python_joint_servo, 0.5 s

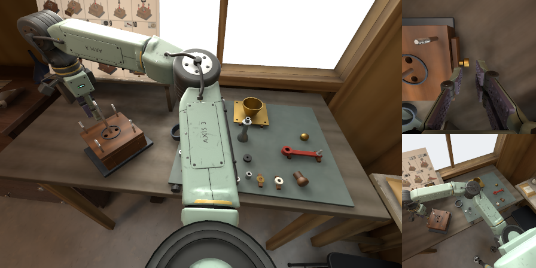R joints -5 107 -84 79 -75 98 -57, 625 415 97, 0 0 -100, 60 80 0, 23. Torso joints 619. Base. Camera 234 10 486, 66 9 -75, 13 -99 0
arm.servo_j([-0.085, 1.859, -1.475, 1.383, -1.302, 1.719, -1.002])
arm.gripper.move(0.023)
torso.move(0.619)
base.move(0.000, 0.000, 0.000)

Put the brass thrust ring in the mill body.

arm.servo_j([0.092, 1.992, -1.367, 1.424, -1.162, 1.818, -0.708])
arm.gripper.move(0.029)
